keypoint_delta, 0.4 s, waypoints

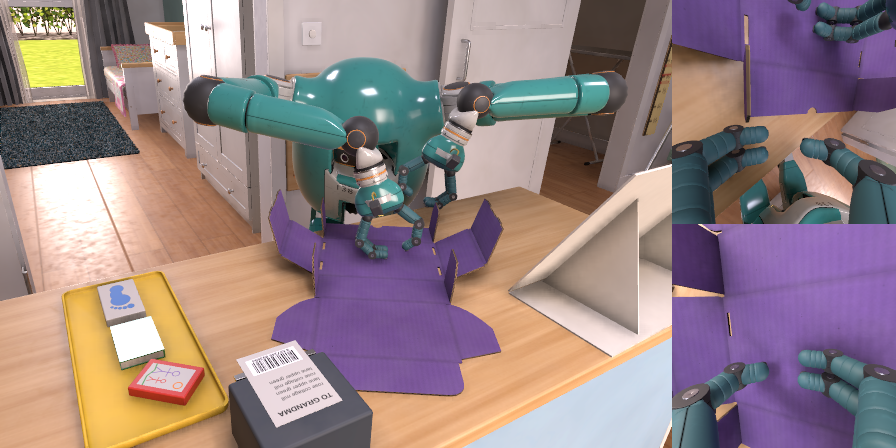R 129 457 851, 35 93 -15, -93 36 4, 27, tips 0 -23 130, 12 22 131, -12 21 129. L 186 410 1003, -42 90 -8, -91 -42 5, 30, tips 0 24 130, 12 -23 130, -12 -23 131. Base. Camera 1269, 1 42 91, 100 -3 0

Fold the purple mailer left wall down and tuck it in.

R501521501488503499515493498t500507496i500492497m500494499 L500490475504502501496498501t500498498i500503499m500504499 B500501500
